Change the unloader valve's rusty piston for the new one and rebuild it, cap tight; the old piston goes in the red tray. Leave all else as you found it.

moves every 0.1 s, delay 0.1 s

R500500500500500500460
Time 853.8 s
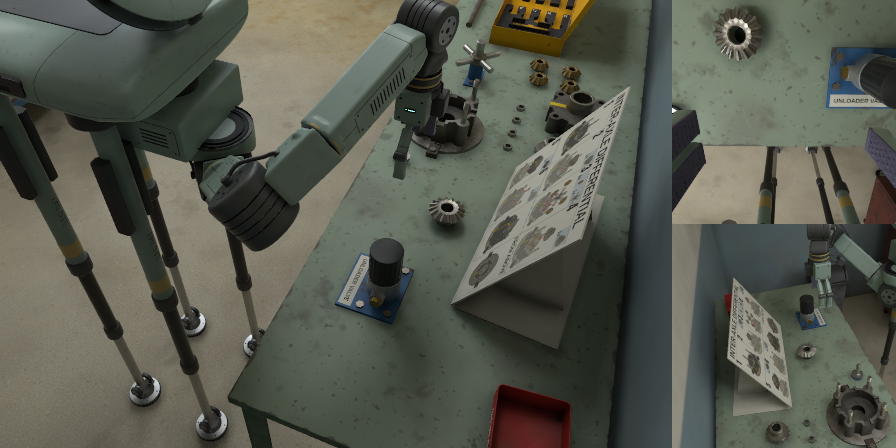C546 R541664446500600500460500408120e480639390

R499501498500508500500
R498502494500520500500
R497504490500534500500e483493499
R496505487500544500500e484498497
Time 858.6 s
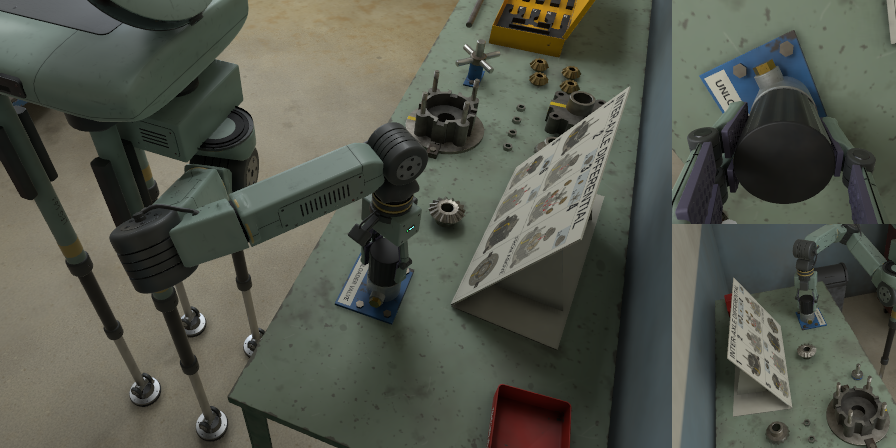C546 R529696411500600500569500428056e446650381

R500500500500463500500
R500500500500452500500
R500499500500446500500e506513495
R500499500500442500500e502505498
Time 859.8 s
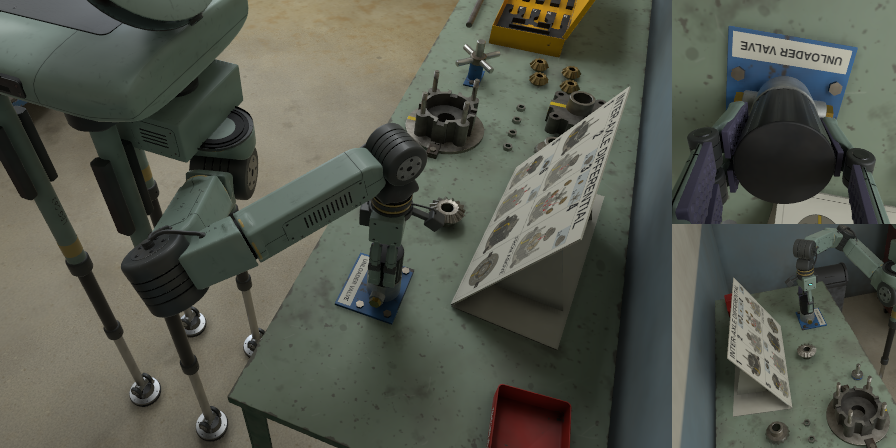C546 R529696411500600500515499599056e449658377

R501499500499441500500e500497501
R501499500499442500500e501499500
R501498500499441500500e501499500
R501498500499442499500e500497501
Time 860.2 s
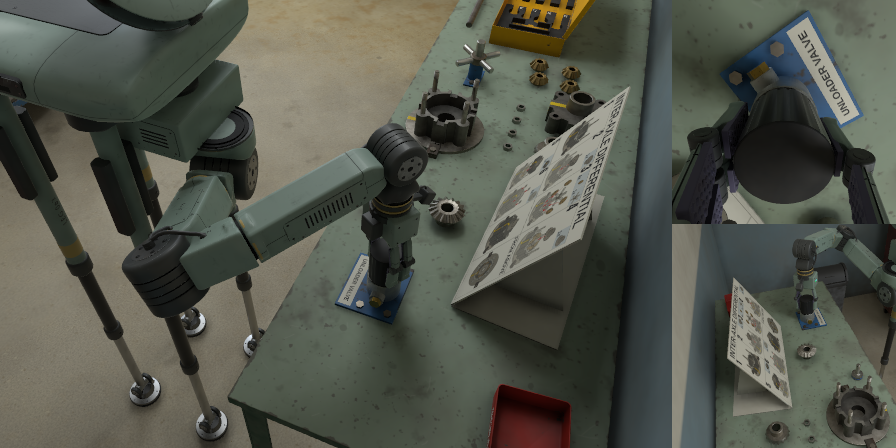C546 R529696411500600501445499584056e449659377

R501498500499442499500e499497501
R501498500499441499500e499497501
R501498500499440499500e501503499
R500498500499442499500e500500500
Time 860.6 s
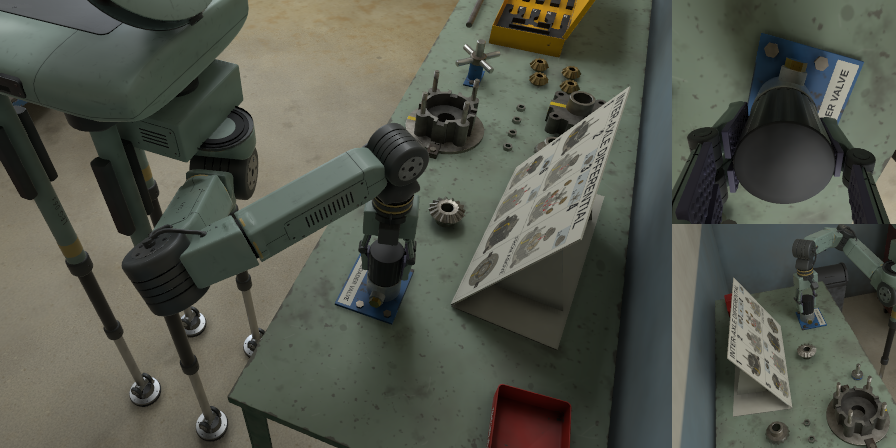C546 R529696411499600501400499506056e449658377

R500498500499441499500e498495502
R500498500500441499500e499498501
R500498500500440499500e499499501
R500498500500442499500e499503499
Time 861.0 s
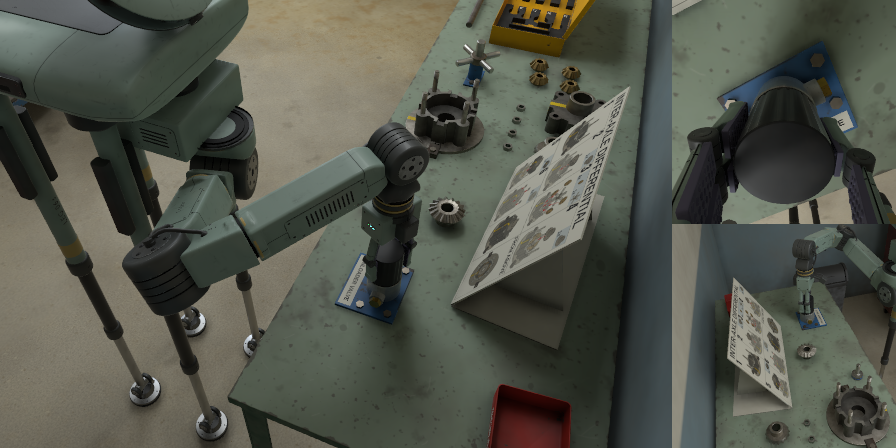C546 R529696411499600500428500430056e449658377

R500498500500441499500e500501500
R500498500500440499500
R500497500500444499500e509519494
R500498500500464500500
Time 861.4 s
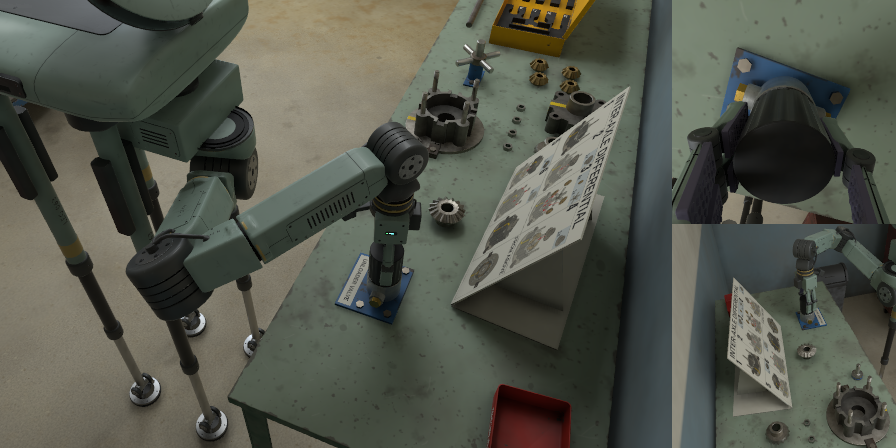C546 R529696411500600500503500400056e450660377

hold
hold
hold
R500498500500500500514
hold
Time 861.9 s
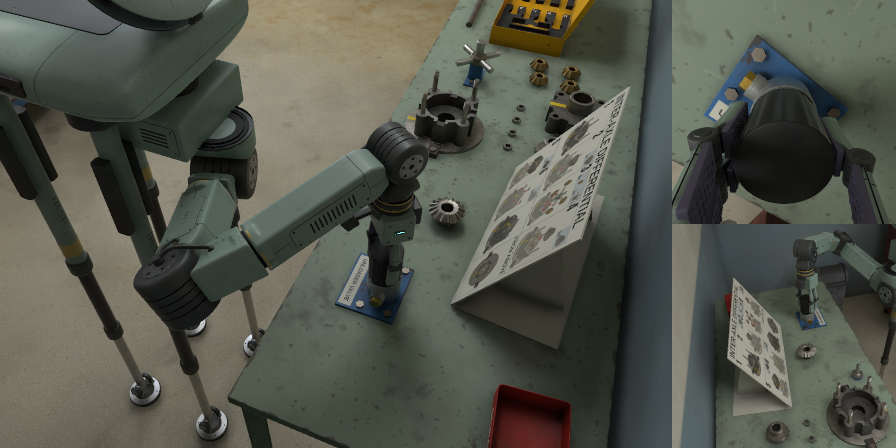C546 R529696411500600500524500403056e452664375

R500498500
hold
hold
hold
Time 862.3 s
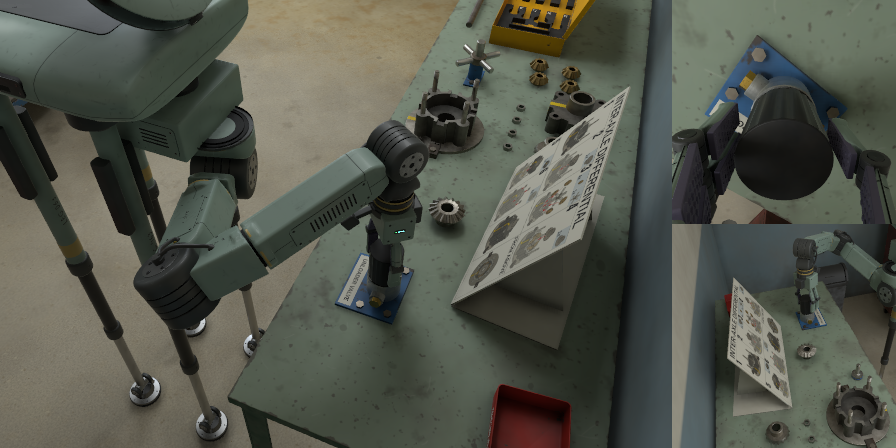C546 R529695411500600500524500403070e452663375

R500500500500512500500
R500500500500534499500
R500500500500551499500e486474509
R500500500500558500500
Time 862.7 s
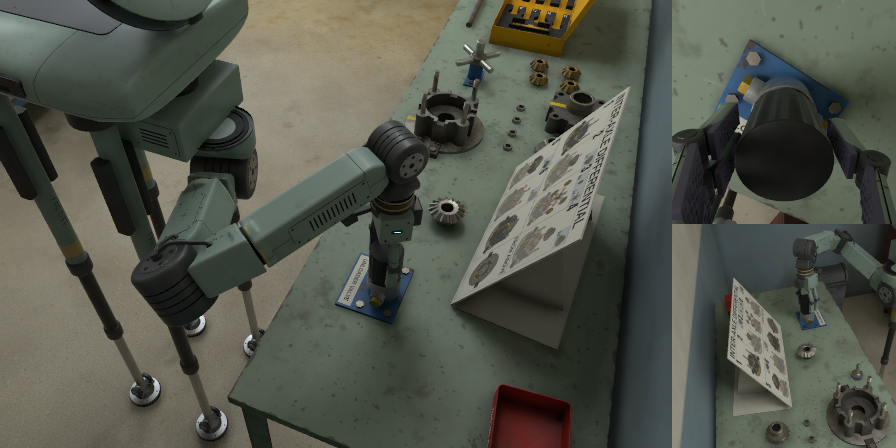C546 R529695411500600500504500400070e451661376

R500500500501559500500
R500500500501559500500e492483508
R499500500500559499500e494488506
R500500500500559500500e497495502
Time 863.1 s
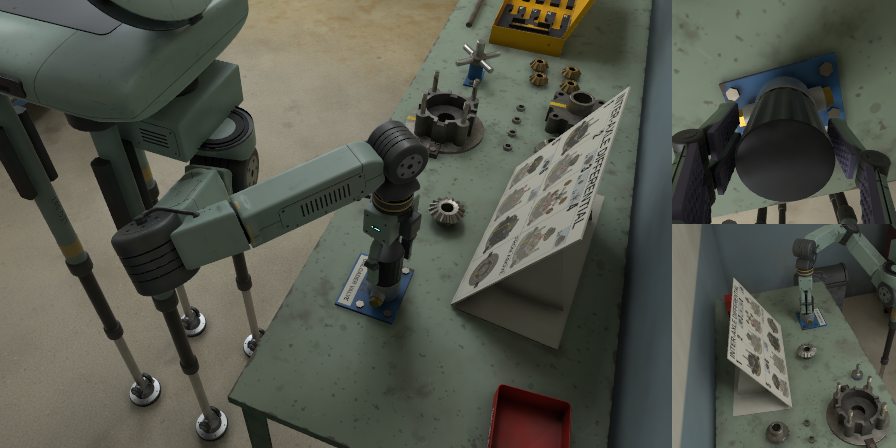C546 R529695411500600500429500429070e446650381

R500500500500558500500e500501499
R500501500501559500500e499500500
R500501500500559499500e498500500
R500500500500559500500e500502499
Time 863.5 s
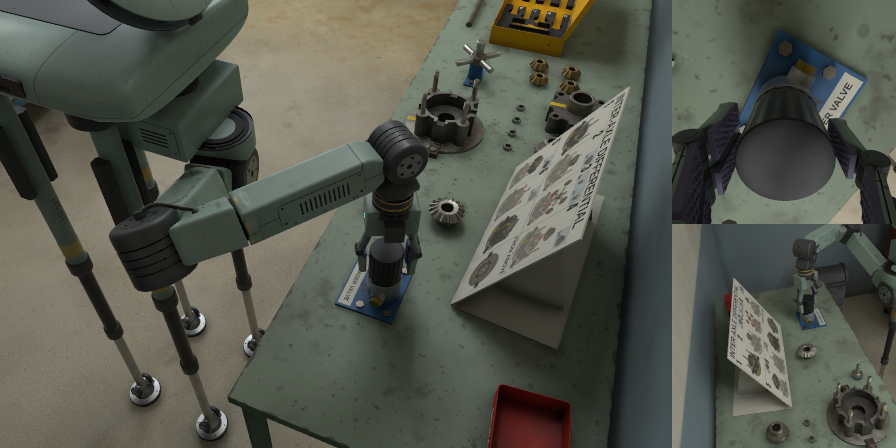C546 R529695411500600500400500505070e446649381

R500500500500559500500e501504498
R500500500501560500500e500500500
R500500500500559500500e499500500
R500500500500560500500e501500500
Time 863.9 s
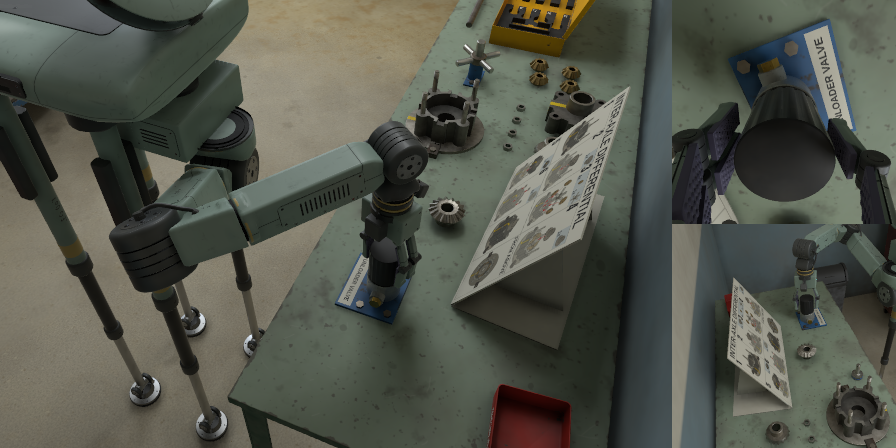C546 R529695411500600500436500577070e446649381

R500501500500559500500e499499500
R500500500500559499500e499499500
R500500500500559500500e499500500
R500500500500559500500e500501500
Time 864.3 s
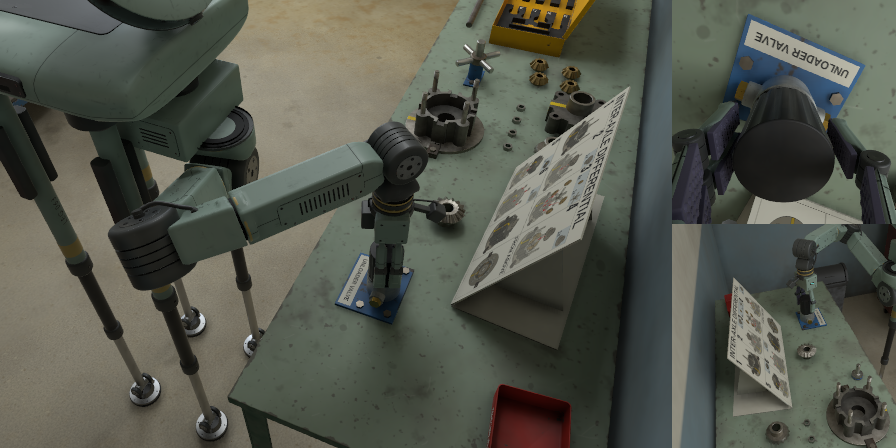C546 R529696411500600500514500599070e445649381

R500500500500559500500e501503499
R500500500500559500500e499501499
R500500500500559500500e499499500
R500500500500558500500e500500500
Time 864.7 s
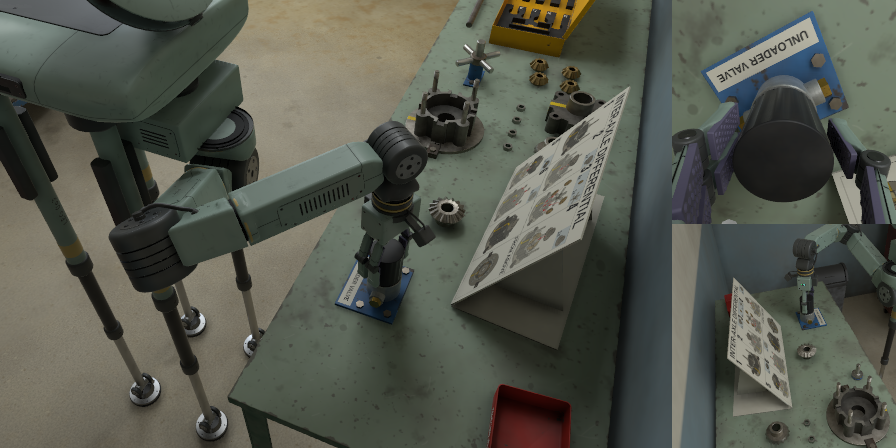C546 R529696411500600500577500564070e446650381

R500501500500559500500e499500500
R500501500500560500500e498497501
R500500500500559500500e498497501
R500500500500559499500e497495503
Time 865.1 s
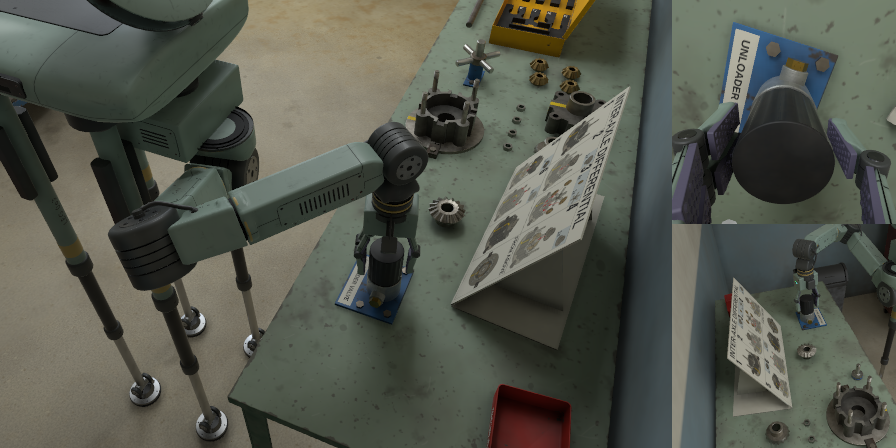C546 R529696411500600500597500477070e445649381

R500500500500546499500e498497502
R500500500500525500500
hold
hold
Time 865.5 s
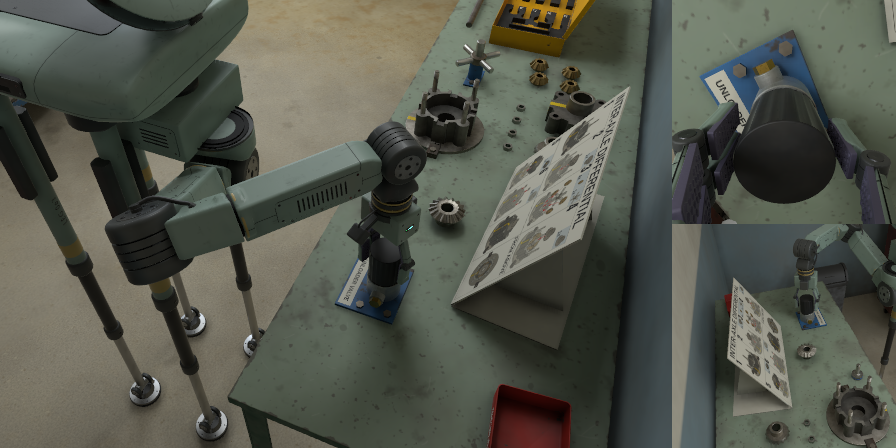C546 R529696411500600500565500424070e445647382

R500500500500499500474
hold
hold
hold
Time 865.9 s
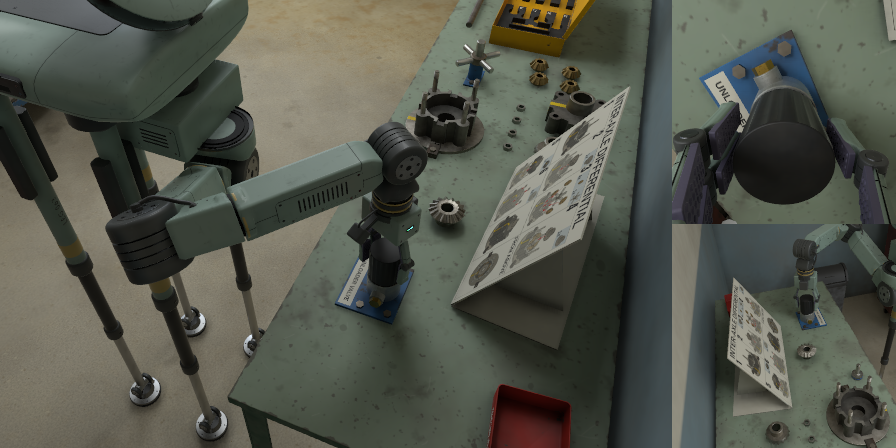C546 R529696411500600500565500424068e445647382

hold
hold
hold
hold
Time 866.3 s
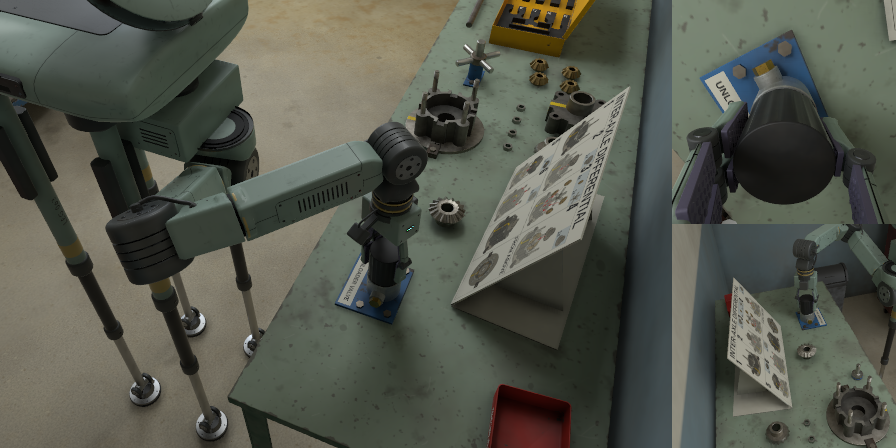C546 R529696411500600500565500424056e445647382

hold
hold
R500500500500477500500
R500500500500454500500
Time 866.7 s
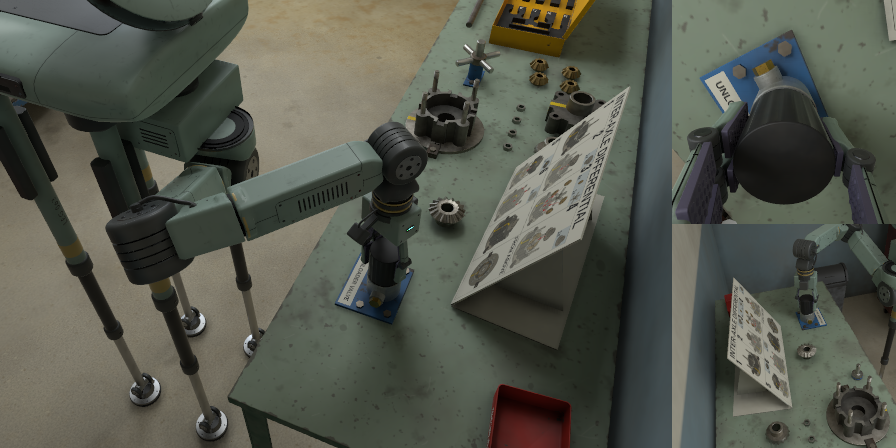C546 R529696411500600500565500424056e445647382

R500499500500442500500e512533485
R500499500500441500500e510523490
R500499500500441500500e506513495
R501499500500440500500e501500500
